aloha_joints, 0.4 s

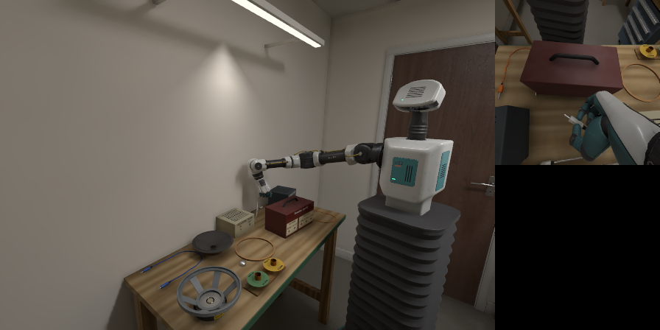R joints 3 76 66 83 -107 -90, 202 -679 153, -45 -35 -82, 16 88 -46, 0, tips 18 36 106, 18 57 107, 7 45 63, -10 43 56, -22 42 51. Torso joints 439. Base. Camera 1095 336 646, -57 -79 -22, -81 59 0
[0.052, 1.319, 1.158, 1.448, -1.867, -1.564, 0.00, 0.018, 0.036, 0.106, 0.018, 0.057, 0.107, 0.007, 0.045, 0.063, -0.010, 0.043, 0.056, -0.022, 0.042, 0.051, 0.439, 0.000, 0.000, 0.000]

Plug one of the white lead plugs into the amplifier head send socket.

[0.273, 1.343, 1.238, 1.477, -1.880, -1.024, 0.00, 0.019, 0.041, 0.104, 0.019, 0.052, 0.105, 0.007, 0.045, 0.063, -0.010, 0.043, 0.056, -0.022, 0.042, 0.051, 0.439, 0.000, 0.000, 0.000]
